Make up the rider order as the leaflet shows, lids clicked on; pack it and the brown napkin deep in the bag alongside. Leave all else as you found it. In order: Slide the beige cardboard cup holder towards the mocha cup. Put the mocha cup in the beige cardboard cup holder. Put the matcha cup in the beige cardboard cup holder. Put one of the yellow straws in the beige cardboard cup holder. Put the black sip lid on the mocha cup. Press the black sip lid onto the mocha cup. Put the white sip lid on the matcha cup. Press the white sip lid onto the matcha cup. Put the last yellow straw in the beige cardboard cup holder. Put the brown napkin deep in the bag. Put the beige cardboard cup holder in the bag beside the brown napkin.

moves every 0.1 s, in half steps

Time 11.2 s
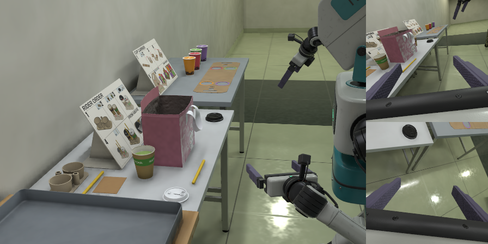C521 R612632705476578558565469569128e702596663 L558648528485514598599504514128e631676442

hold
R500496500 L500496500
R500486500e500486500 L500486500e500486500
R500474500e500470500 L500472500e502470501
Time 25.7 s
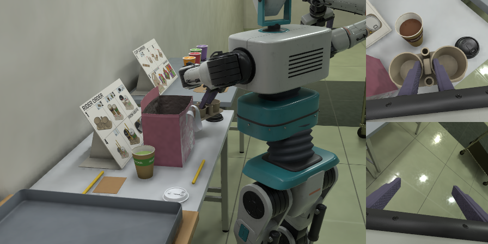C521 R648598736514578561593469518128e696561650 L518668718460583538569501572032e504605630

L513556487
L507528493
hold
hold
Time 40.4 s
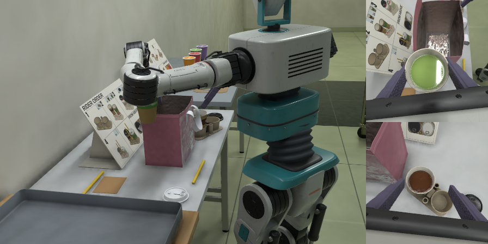C521 R521657711442581514522500597110e632607705 L462622623504581558600500493084e469578509

R622464550500528500500 L553438546503512499500
R632466554500536500500e616456480 L561454554500512500500
R636468559498542499500 L570468565500512500500
R635468561498544499500 L578478574501510498500
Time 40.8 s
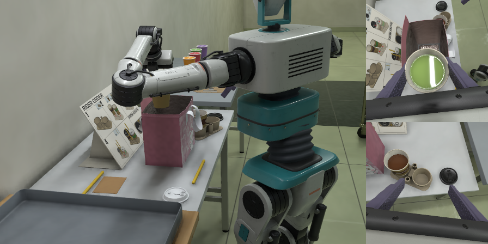C521 R549650723448580529548500587110e657599700 L476613635509581558599500484084e459582524

R630472560497544498500 L583486585501508498500e450514622
R621474557498542496500 L584488590502508501500
R595480545498530496500 L583492592502508501500
R563488531499518497500 L583498589501506498500
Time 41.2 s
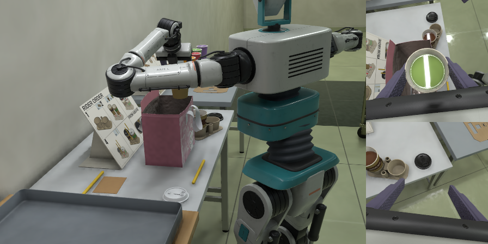C521 R572644733458582540569500572110e673590691 L495612655512581557598500479084e450585553

R532496516 L581506588
R511498505500504500500 L578514586
L574526581502498501500
L570536576502496501500
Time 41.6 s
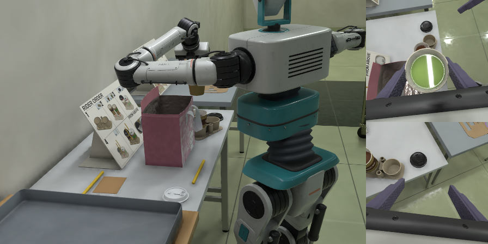C521 R575644734460582541572500570109e676588690 L512616673512581557598501479084e453586581

L568550568501494498500
L565562561501492498500e537522579
L561574554501492498500e539528568
L556584546500494500500
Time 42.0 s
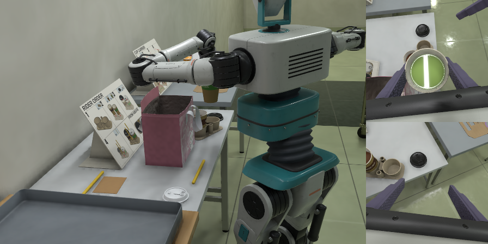C521 R575644735460582541572500570109e675589690 L526631686509581558599500485084e461591600

L552594538500496500500
L547598530
L539592521501498498500
L532580513
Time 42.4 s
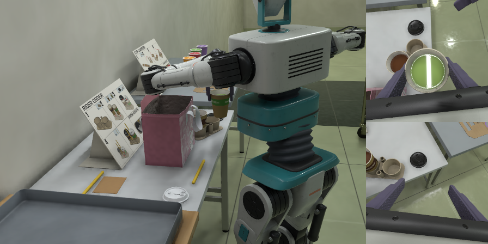C521 R575644735460582541572500570109e675589690 L536651693508581558599500487084e470602608

L522562507
L512544503
L506522499
L501506498
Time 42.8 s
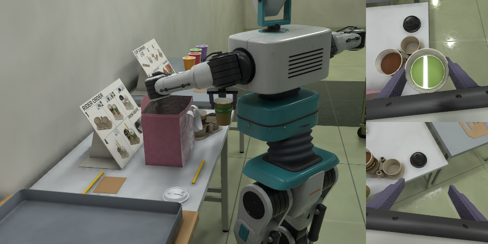C521 R575644734460582541572500570109e675589690 L539658694508581558599500487084e473608609

R500500500
hold
L498498503
L494500517
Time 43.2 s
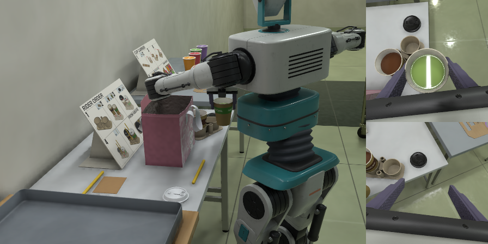C521 R575644735460582541572500570109e675589690 L538659694508581558599500487084e473608609

L488502537
L480504556
L477504569
L475504572
